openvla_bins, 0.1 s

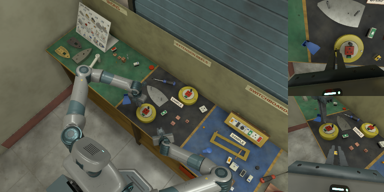R 106 230 1606, -8 -27 96, 98 -17 4, 12. L -38 66 1758, 6 47 88, 87 41 -28, 8. Camera 1657, -6 -48 -88

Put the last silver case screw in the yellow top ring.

128 128 128 128 128 128 25 128 128 128 128 128 128 0
